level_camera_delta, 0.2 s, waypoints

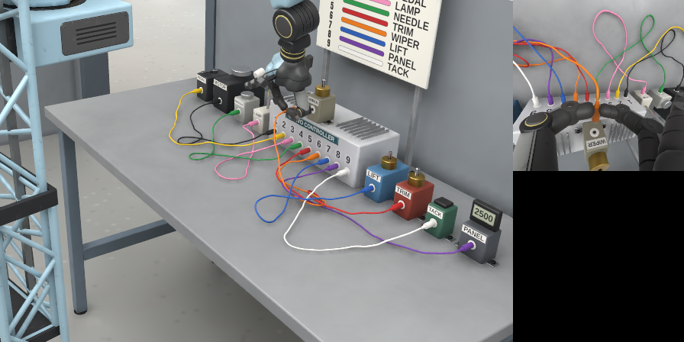R 108 692 1719, -1 95 32, -60 -26 76, 5, tips 0 -18 157, 30 126 156, 0 11 159, -30 126 156. Camera 866, 2 45 89, 100 -4 0

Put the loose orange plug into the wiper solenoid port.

R522508518501499500495t500511494i500501499m500478484r500502498
